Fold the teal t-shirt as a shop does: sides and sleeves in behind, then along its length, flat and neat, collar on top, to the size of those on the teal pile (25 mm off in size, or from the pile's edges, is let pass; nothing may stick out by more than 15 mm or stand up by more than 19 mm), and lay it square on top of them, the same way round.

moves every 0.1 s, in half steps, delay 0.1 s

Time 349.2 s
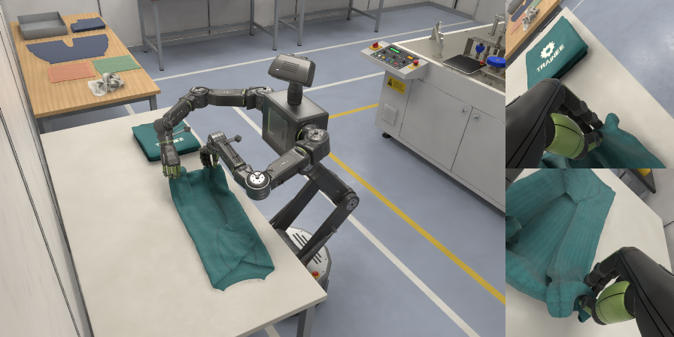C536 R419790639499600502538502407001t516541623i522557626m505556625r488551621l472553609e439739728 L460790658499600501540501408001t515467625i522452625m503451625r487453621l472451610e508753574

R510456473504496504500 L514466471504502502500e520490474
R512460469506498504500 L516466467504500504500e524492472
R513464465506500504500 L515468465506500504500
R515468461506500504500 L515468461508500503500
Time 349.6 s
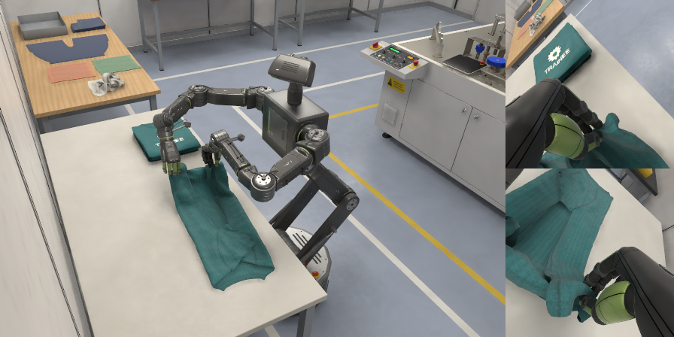C536 R421782633497600506539506408001t516541623i522557626m505556625r488551621l472553609e439734722 L462783652497600504539505408001t515467625i522452625m503451625r487453621l472451610e513750568

R515470461508500503500 L517472461508500503500
R514478467506500504500 L514478467
R510486477504500504500 L510484477504502502500
R507492489
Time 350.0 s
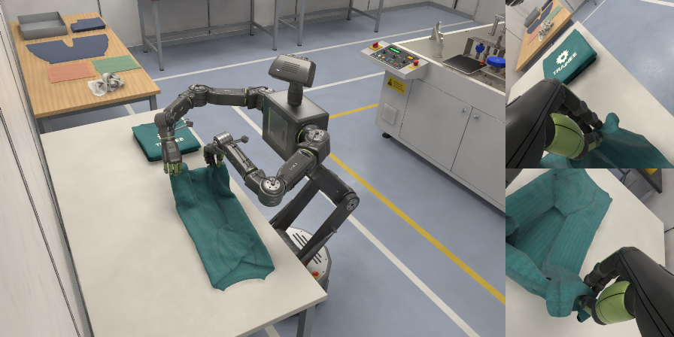C536 R423776625494599510539512409001t516541623i522557626m505556625r488551621l472553609e439730712 L465777644495599509539511409001t515467625i522452625m503451625r487453621l472451610e520749561

R504496498
L500498502
hold
hold
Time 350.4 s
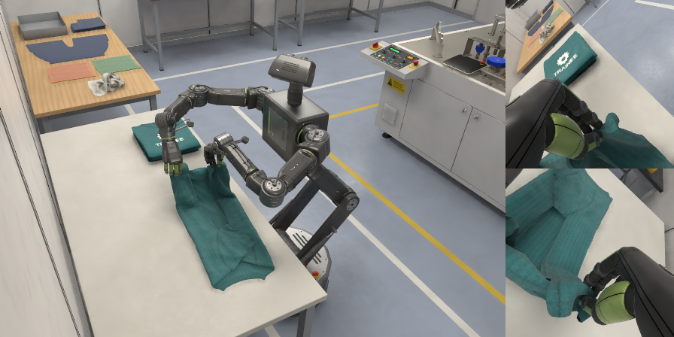C536 R424776624494599511539513409001t516541623i522557626m505556625r488551621l472553609e440729711 L465777644495599510538512408001t515467625i522452625m503451625r487453621l472451610e521750560

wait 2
B500504500
B500512500
B500521500
B500531500
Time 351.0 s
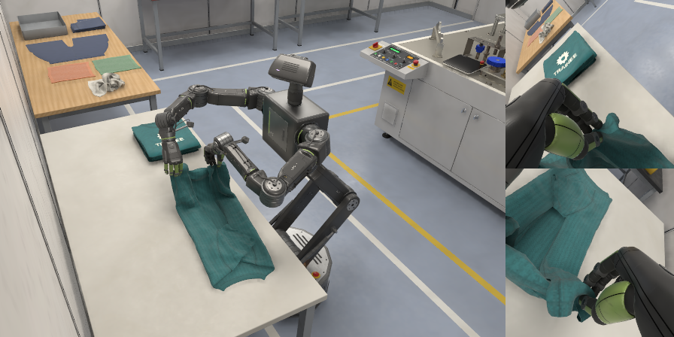C536 R424776623494599511539512409001t516541623i522557626m505556625r488551621l472553609e441729709 L465777643495599510538511408001t515467625i522452625m503451625r487453621l472451610e522750558

B500540500
B499547500
B499553501
B499558501
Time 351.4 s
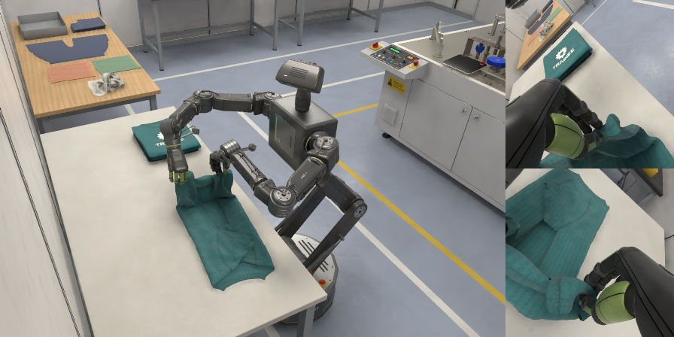C536 R433776608494599511539512409001t516541623i522557626m505556625r488551621l472553609e448729694 L474777627495599510538512408001t515467625i522452625m503451625r487453621l472451610e530750544

B500561500
B500562500
B500563500
B499563500
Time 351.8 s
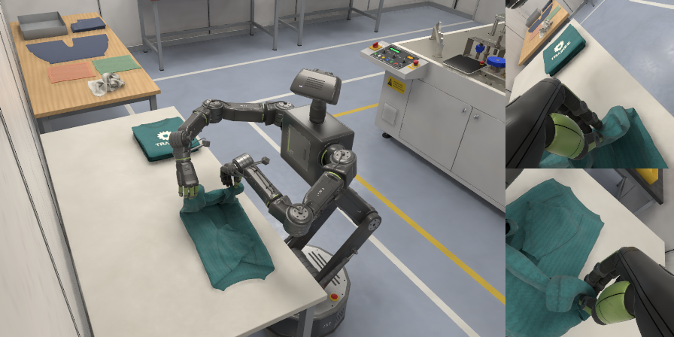C536 R445776584494599511539512409001t516541623i522557626m505556625r488551621l472553609e461729671 L486777604495599510538512408001t515467625i522452625m503451625r487453621l472451610e543750520

B499561500
B499556501
B500550501
B500544500
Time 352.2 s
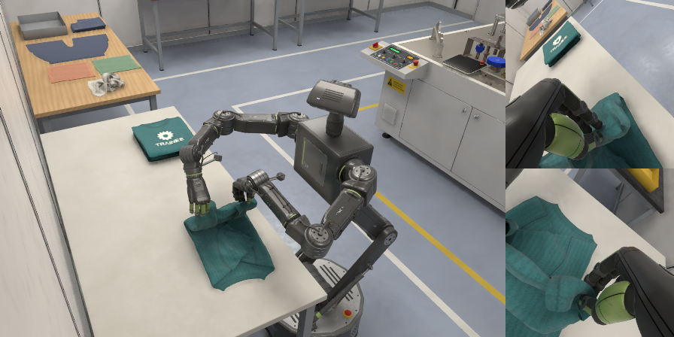C536 R458776560494599511539513409001t516541623i522557626m505556625r488551621l472553609e473729647 L499777579495599511538512408001t515467625i522452625m503451625r487453621l472451610e555750497

B500536500
B500527500
B500518500
B499509500
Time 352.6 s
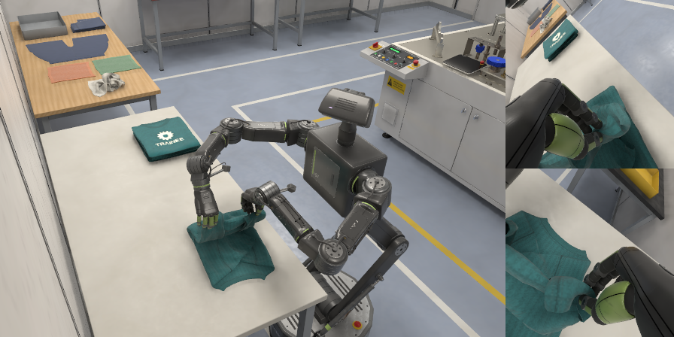C536 R466776545494599511539513409001t516541623i522557626m505556625r488551621l472553609e481729632 L507777565495599511539512409001t515467625i522452625m503451625r487453621l472451610e563750482

hold
hold
hold
hold
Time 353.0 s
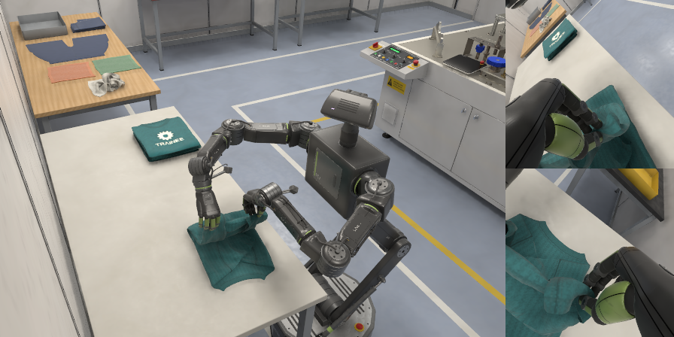C536 R467776544494599511539512409001t516541623i522557626m505556625r488551621l472553609e482729631 L508777564495599510539512408001t515467625i522452625m503451625r487453621l472451610e564749480

hold
hold
hold
hold
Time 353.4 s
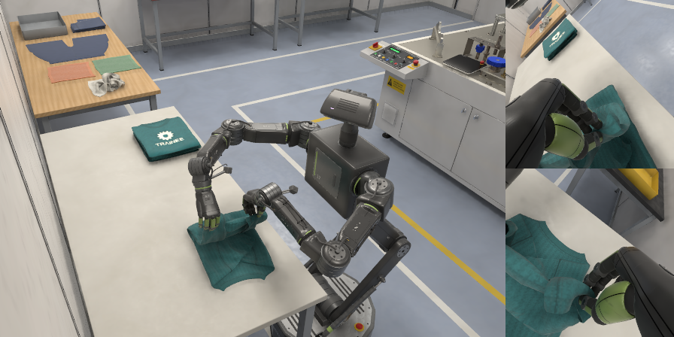C536 R467776544494599511539512409001t516541623i522557626m505556625r488551621l472553609e482729630 L508777563495599510539512408001t515467625i522452625m503451625r487453621l472451610e564750480

hold
hold
R502504494502500502500 L503502492502500502500
R501510488506502504500 L505508482506500504500
R500516480508502505500 L506514471510502505500
